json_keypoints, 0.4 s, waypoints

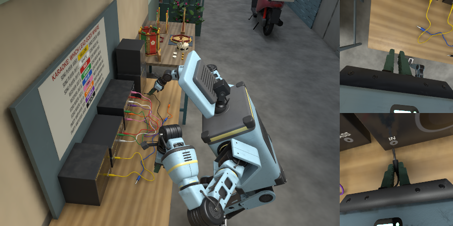R 583 -613 822, 62 1 -79, 0 -100 -1, 13. L 406 326 1058, 23 0 -97, 1 -100 0, 12. Base. Camera 312 1086 1934, 5 -80 -60, -99 -10 4
{"right": {"points": [508.7, -613.4, 916.3, 582.8, -596.5, 822.0, 582.9, -629.1, 821.8]}, "left": {"points": [377.5, 325.8, 1174.7, 405.7, 310.2, 1058.1, 405.6, 341.7, 1058.1]}, "base": [0.0, 0.0, 0.000]}

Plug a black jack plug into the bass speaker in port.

{"right": {"points": [514.4, -616.8, 916.1, 588.7, -606.5, 821.9, 588.7, -626.5, 821.9]}, "left": {"points": [377.4, 325.8, 1174.6, 405.7, 310.1, 1058.0, 405.5, 341.6, 1057.9]}, "base": [0.2, 0.0, 0.000]}
